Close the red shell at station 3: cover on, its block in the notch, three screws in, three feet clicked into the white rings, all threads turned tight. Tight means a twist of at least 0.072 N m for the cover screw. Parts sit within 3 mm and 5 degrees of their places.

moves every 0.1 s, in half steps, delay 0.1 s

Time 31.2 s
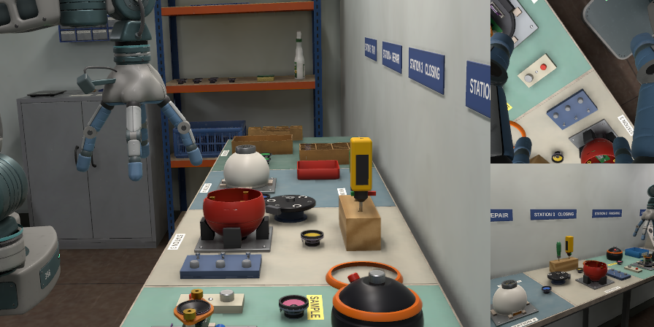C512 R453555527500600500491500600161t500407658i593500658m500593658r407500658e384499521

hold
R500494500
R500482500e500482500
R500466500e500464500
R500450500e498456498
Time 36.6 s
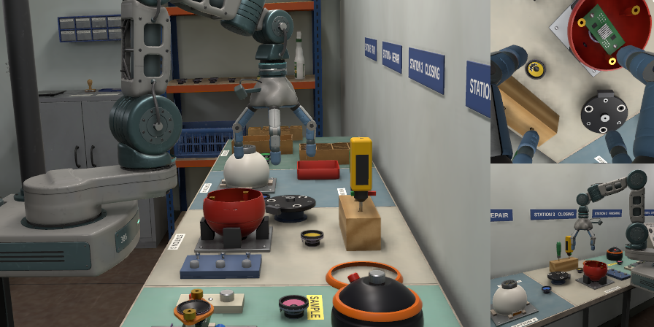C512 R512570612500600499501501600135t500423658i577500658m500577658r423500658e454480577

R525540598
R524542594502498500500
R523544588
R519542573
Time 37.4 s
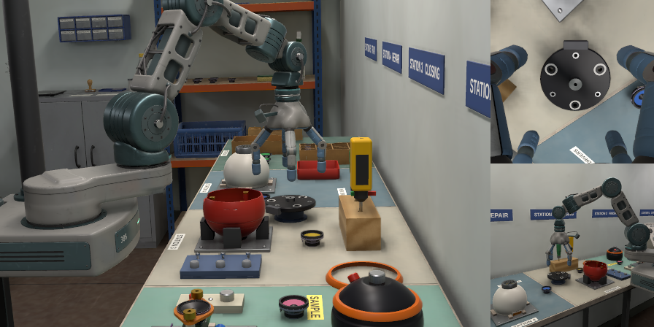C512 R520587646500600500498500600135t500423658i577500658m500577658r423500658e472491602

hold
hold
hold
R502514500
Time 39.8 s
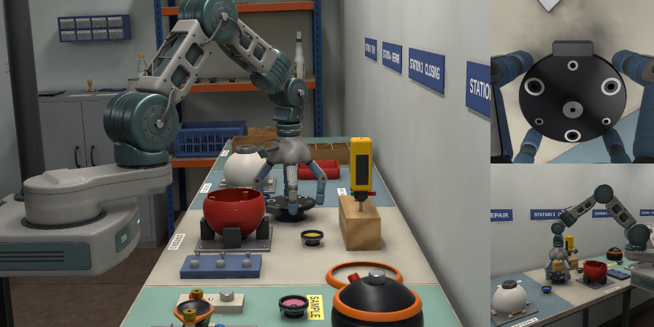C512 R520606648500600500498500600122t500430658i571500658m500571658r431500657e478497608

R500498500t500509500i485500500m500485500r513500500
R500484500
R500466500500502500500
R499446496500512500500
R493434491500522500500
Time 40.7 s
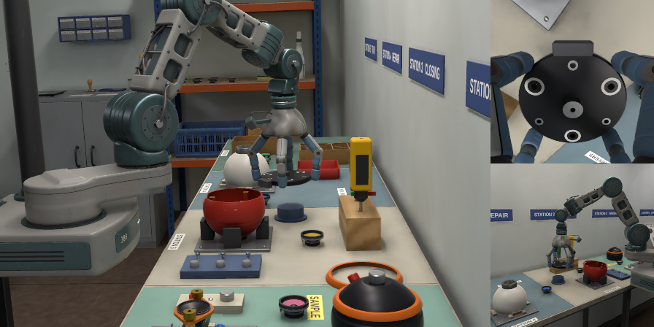C512 R517588643501600500519500598118t500432657i569500657m500569657r432500657e469488600

R448464435500536502500
R443474428500536502500
R441486426498536502500
R441494426498536502500
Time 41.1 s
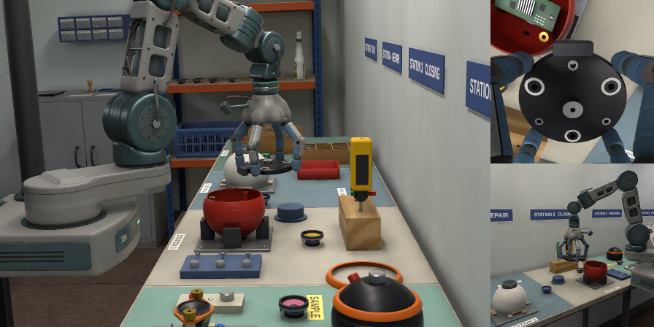C512 R506579629500600501545499589118t500432657i569500657m500569657r432500657e455481588

R443500428498536502500
R445506430500536502500
R454514439500530500500
R464520453498522500500
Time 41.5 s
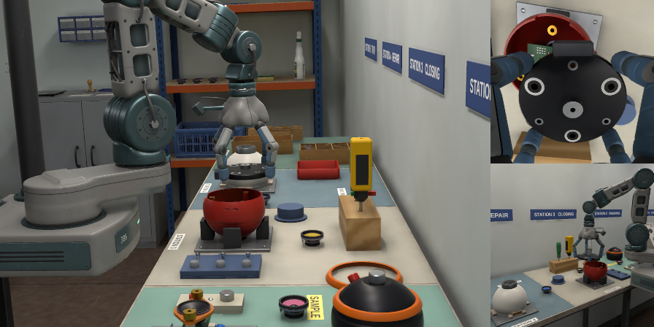C512 R492579612500600501570499572118t500432657i569500657m500569657r432500657e438480575

R477522473498512502500
R491522489
R499514496
R500504500
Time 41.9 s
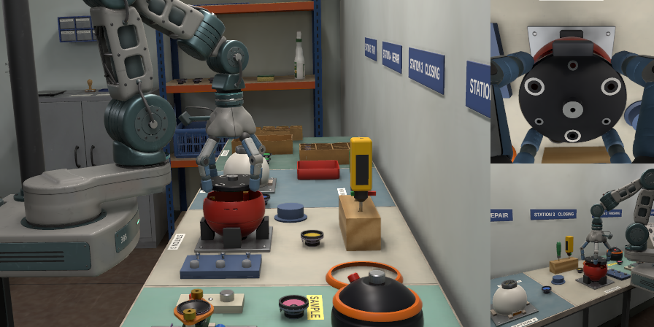C512 R488584607500600500575500566118t500432657i569500657m500569657r432500657e436481574

R498500500
hold
hold
R500504500
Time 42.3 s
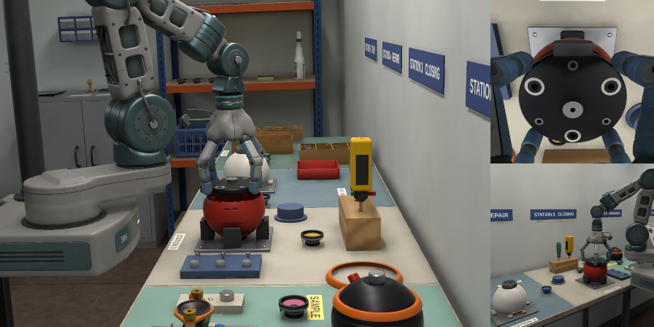C512 R488584607500600500575500566118t500432657i569500657m500569657r432500657e436481574

R500508500
R500510500
R500510498
R500508498e498498518
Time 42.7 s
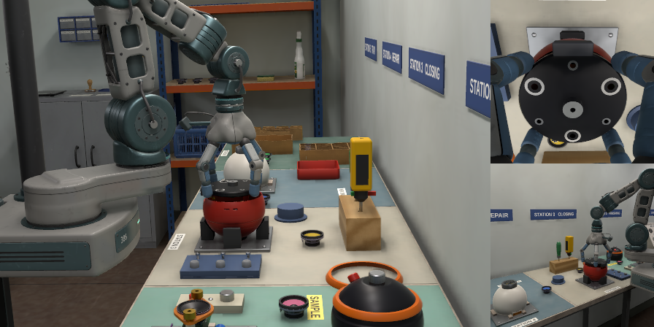C512 R488587607500600500575500566118t500432657i569500657m500569657r432500657e438480575

R500508500e492498529
R500510502e491498535
R500510500e491500535
R500508500e495500526
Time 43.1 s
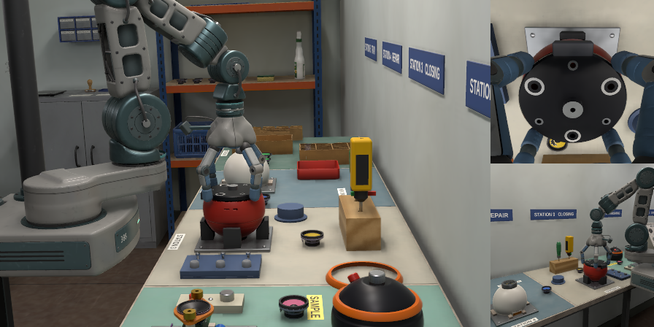C512 R488589607500600500575500566118t500432657i569500657m500569657r432500657e436480582

R500508500e500500514
Re501500506
R500500500
Rm501487501
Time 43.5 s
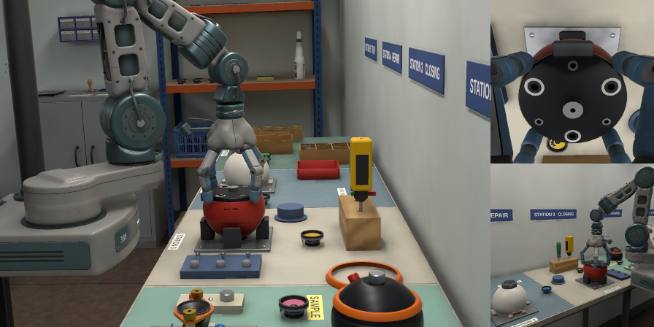C512 R488589607500600500575500566118t500432657i569500657m500569657r432500657e436480583

R500500500m501487501
Rm501487501
Rm501487500
Rm501487500
Rt500505500i490500500m501491500r509500500
Rt500502500i497500500m500497500r502500500
Rt500499500i501500500m500501500r499500500
Rt500497500i503500500m500503500r497500500
Rt500495500i505500500m500505500r495500500
hold
Ri502500500m500502500
hold
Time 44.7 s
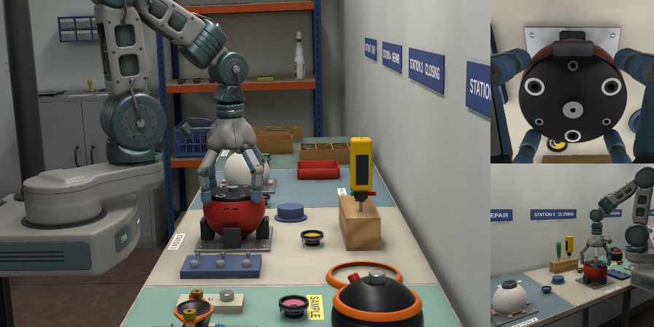C512 R488589607500600500575500566129t500426657i574500657m500574657r426500657e436480583

R500498500
R500486500
R500474498
R501464496
R501460492
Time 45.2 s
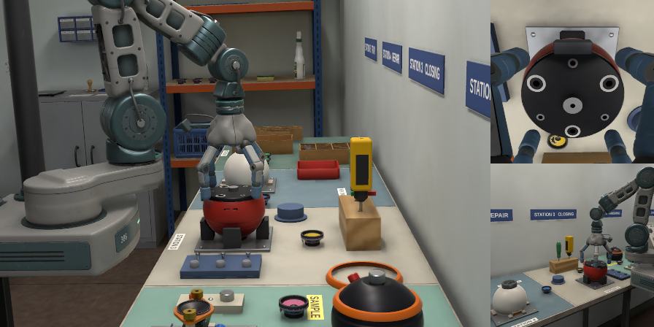C512 R488586607500600500575500566129t500426657i574500657m500574657r426500657e433480582

R504466486
R504476484
R503488490
hold
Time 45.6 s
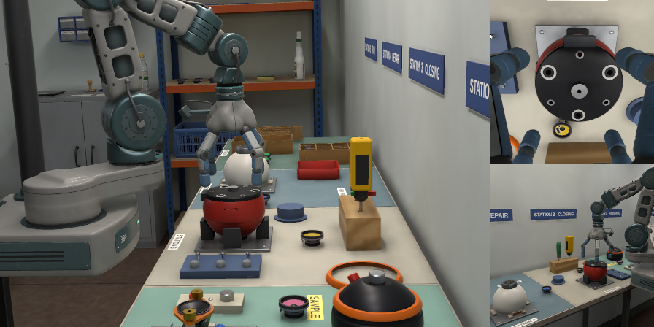C512 R488579604500600500575500566129t500426657i574500657m500574657r426500657e429481580

hold
R501492494t500508500i492500500m500493500r508500500
R502484488t500512500i487500500m500488500r513500500
R502476482t500512500i487500500m500488500r513500500
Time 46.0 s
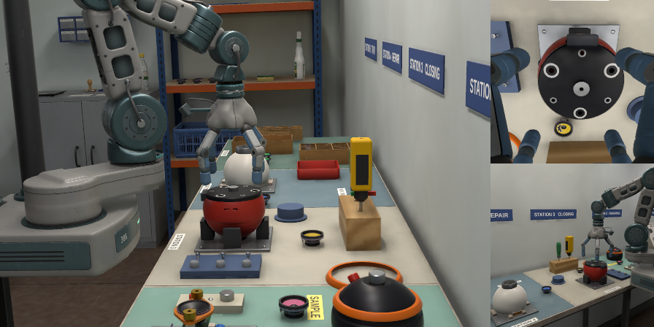C512 R488577603500600500575500566122t500430657i571500657m500571657r430500657e428481579

R505470476t500512500i487500500m500488500r513500500
R506466469t500512500i488500500m500488500r512500500
R507464463t500512500i488500500m500488500r512500500
R510462455t500512500i488500500m500488500r512500500
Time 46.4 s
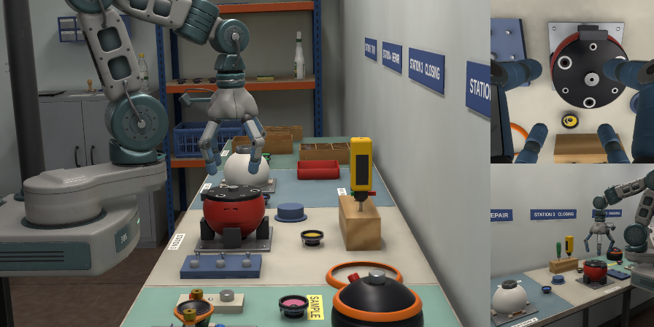C512 R489571598500600500575500566091t500446657i555500657m500556658r445500657e424483576

R511462445t500512500i488500500m500488500r512500500
R512468437t500512500i488500500m500488500r512500500
R513478435t500512500i488500500m500488500r512500500
R515498435t500512500i488500500m500488500r512500500
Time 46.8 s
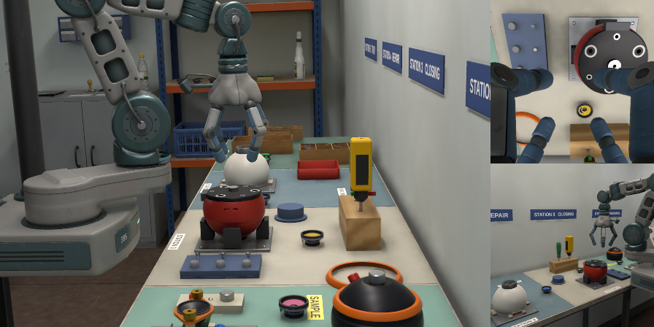C512 R492563585500600500575499566062t500462657i541500657m500542658r459500657e422484573

R514520437t500510500i488500500m500488500r512500500
R511542445t500505500i495500500m500493500r505500500
R507556459t500503500i495500500m500494500r505500500
R506564471t500502499i498500499m500497499r502500499
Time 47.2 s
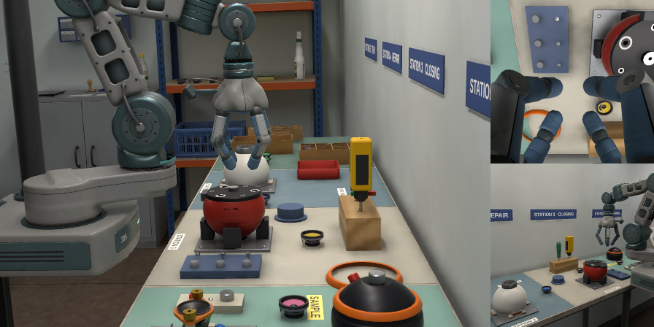C512 R494569573500600500575500566039t500472658i530500657m500530658r471500657e426484571

R505568478t500505498i493500497m500493497r507500497e539486525
R504570484t500501499i498500499m500498499r502500499e551482557
R501570492t500503499i495500498m500494498r505500498e557484556
R499568494t500505498i492500497m500491497r508500497e558490534
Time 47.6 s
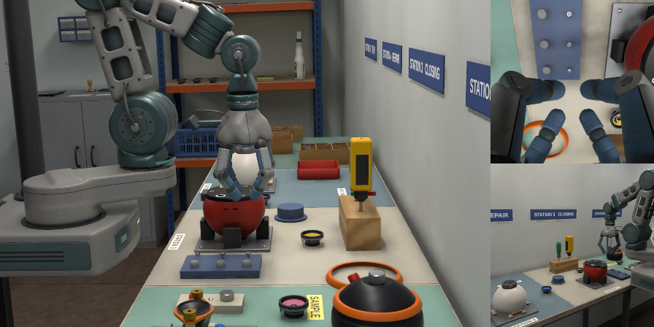C512 R495582568499600500575500566031t500476656i525500656m500525656r475500656e434481577

R499564494t500506498i491500497m500491497r509500497e556494516
R500556498e550500505
R500548500t500494503i507500504m500508504r493500504e544504500
R500540498e536506501
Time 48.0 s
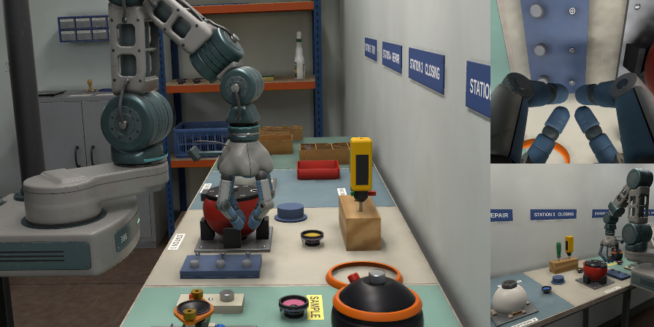C512 R495598567500600500575500566017t500481654i517500653m500517653r483500653e449480580

R500532500e530506500
R500524500e522506501
R500518500m500501500e514506500
Rr499500500e506504501
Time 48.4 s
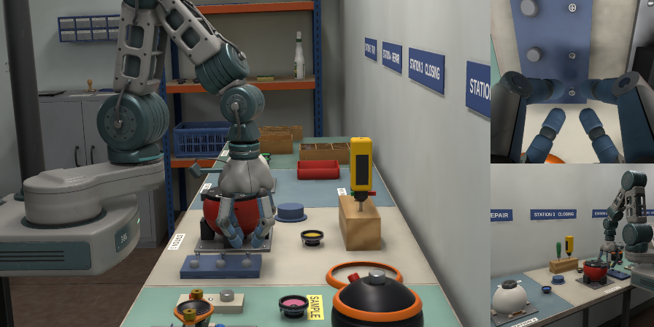C512 R495604567500600500575500566033t500474657i526500657m500526658r475500657e454481580

R500502500
hold
hold
R500502500t500505500i495500500m500495500r505500500
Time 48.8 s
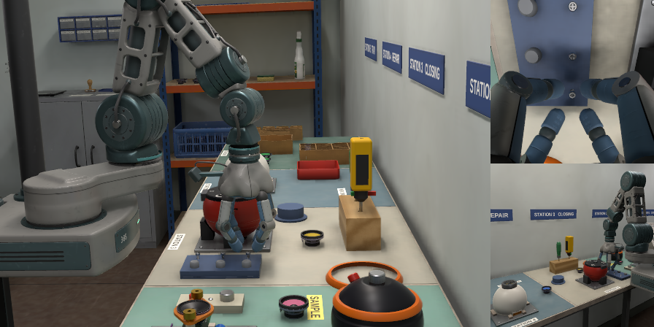C512 R495605567500600500575500566033t500474657i526500657m500526657r474500657e455482580

R500506500
R500510500t500505500i495500500m500495500r505500500
R500512500t500502499i497500499m500497499r503500499
R500510500t500505498i492500497m500493497r507500497e508506503
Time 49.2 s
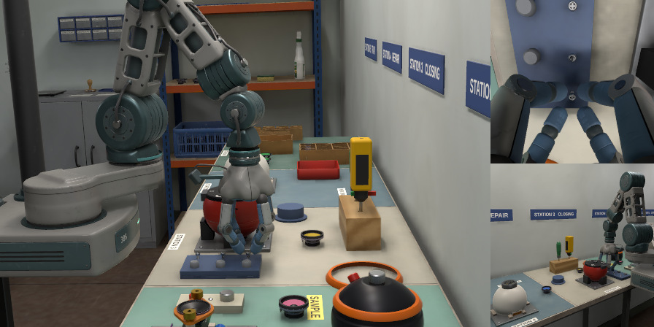C512 R495607567500600500575500566022t500480657i521500657m500521657r479500657e456482580

R500510500t500502499i497500499m500498499r502500499e505508505
R498510500t500504499i494500498m500495498r506500498e506506503
R500510498t500505498i492500497m500492497r508500497e508506501
R500510500t500505498i492500496m500491496r509500496e508506501
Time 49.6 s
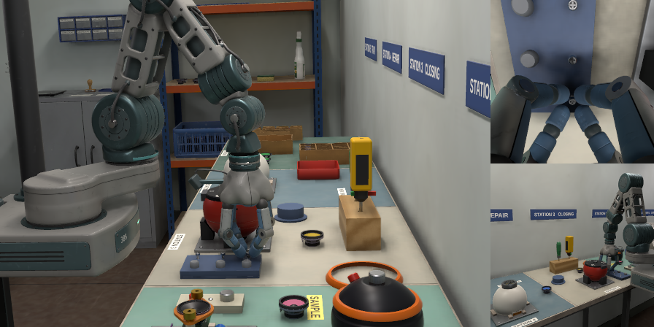C512 R495609567500600500575500566014t500483656i515500655m500516655r484500655e458483580

R500512500t500496502i506500503m500505503r495500503e508506499
R500510500i509500504m500508504r492500504e506506499
R500498500i509500504m500509504r491500504e498498500
Rt500495502i508500503
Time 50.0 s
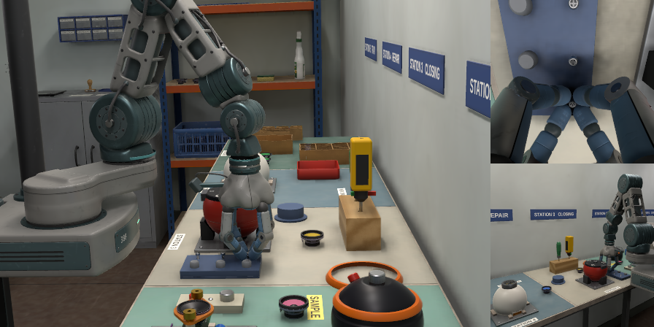C512 R495610567500600500575500566017t500482657i518500657m500518657r482500657e458484580

Rm500503501
Rt500499500i503500501r498500501
hold
hold
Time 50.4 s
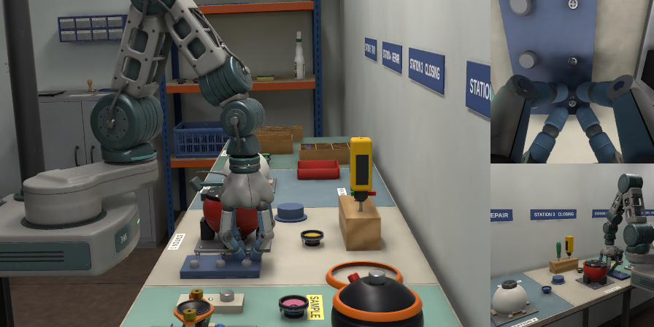C512 R495610567500600500575500566021t500480657i520500658m500520657r480500658e458484580

hold
Rm500500501
Rr499500500
Ri501500501
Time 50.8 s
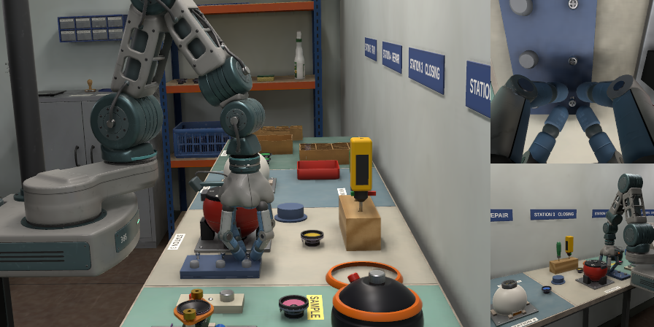C512 R495610567500600500575500566021t500480657i521500658m500520658r480500658e458484580

Rr500500501
Rr501500500
hold
Rm500500499
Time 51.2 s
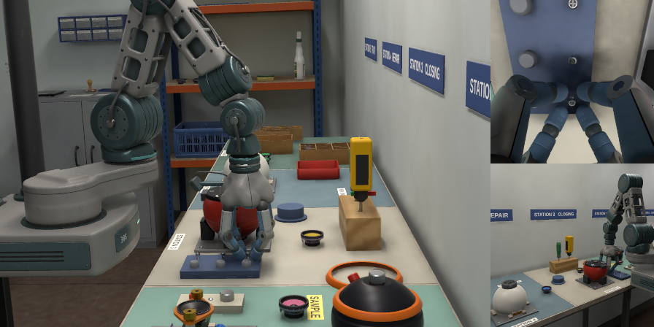C512 R495610567500600500575500566021t500480657i521500658m500520658r480500658e458484580

Ri499500500
hold
hold
hold
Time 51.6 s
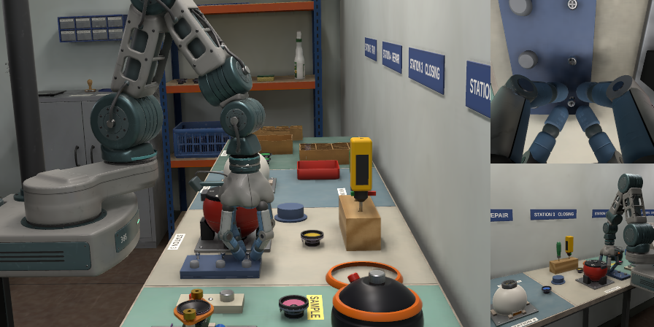C512 R495610567500600500575500566021t500480657i520500658m500520657r480500658e458484580

Rt500502500i497500500m500498500r503500500
Rt500505500i494500499m500496500r506500499
Rr505500499
Rt500505500i495500500m500496500r505500500
Rt500505500i496500500m500496500r504500500
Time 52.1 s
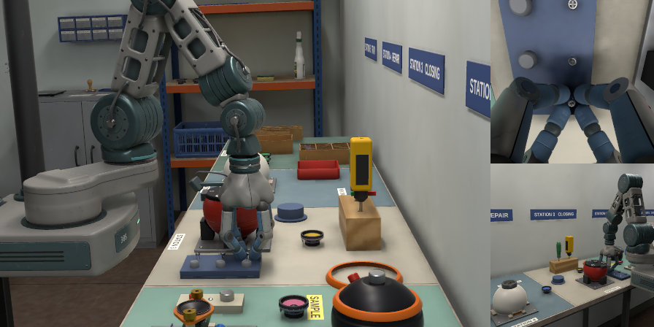C512 R495610567500600500575500566014t500484657i515500657m500517657r484500657e458484580

Ri496500500m500496500r504500500
Rt500505500i495500500m500496500r502500500
Rt500501500i499500500m500499500r501500500
Rt500503498i495500497m500495497r506500497
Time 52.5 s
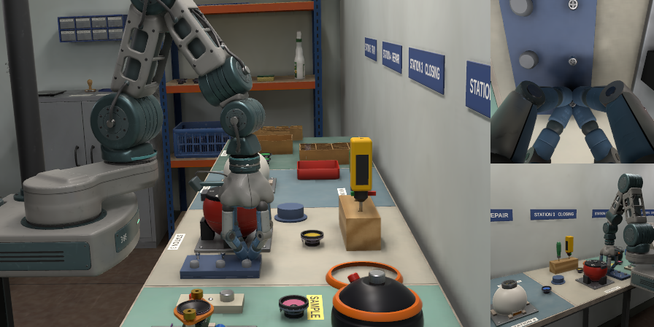C512 R495610567500600500575500566006t500488658i512500658m500513658r487500658e458484580

Rt500506496i491500494m500490494r511500494
Rm500491495
R500498500r509500495
R500492500i492500496
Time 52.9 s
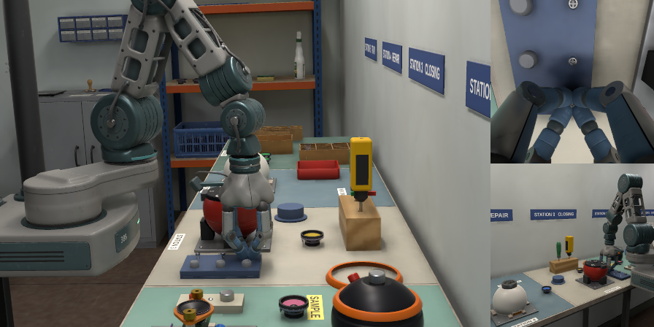C512 R495610567500600500575500566004t500489657i511500657m500512657r488500657e458484580

R500488500
R500488500e485500510
R500484500e482500512
R498480500e481496510
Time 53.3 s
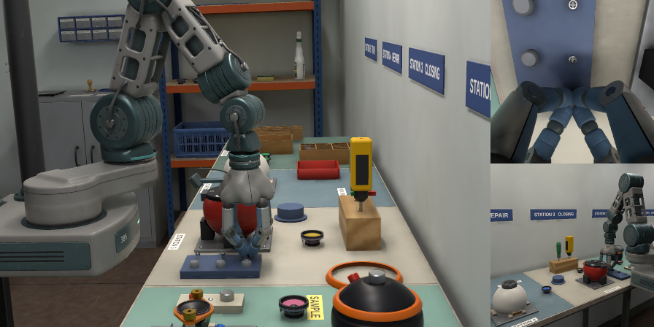C512 R495607567500600500575500566004t500489657i512500657m500512657r488500657e455484582

R500468500e470494514
R500456502
R499440508
R498428512
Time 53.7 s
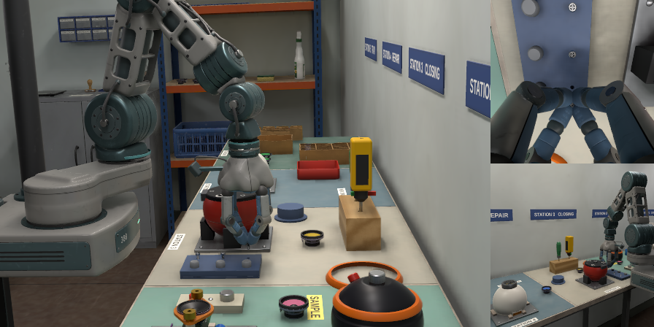C512 R495601567500600500575500566004t500489657i512500657m500512657r488500657e450482584

R499420526
R496418542
R496428560
R494444576
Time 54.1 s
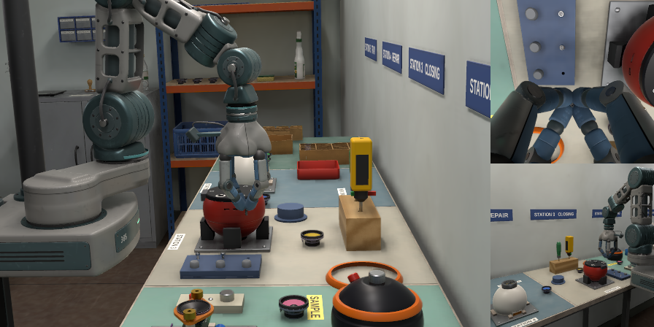C512 R495582575501600500575500566004t500489657i512500657m500512657r488500657e433480592

R493466582
R492486578
R493506566
R495520550
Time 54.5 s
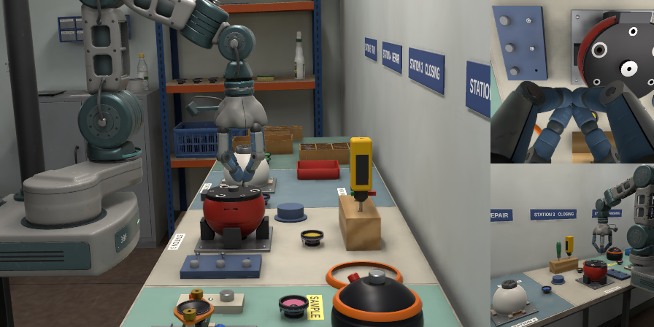C512 R493576590500600499575500566004t500489657i512500657m500512657r488500657e428480594

R498524530
R501524510
R500516500
R500506498
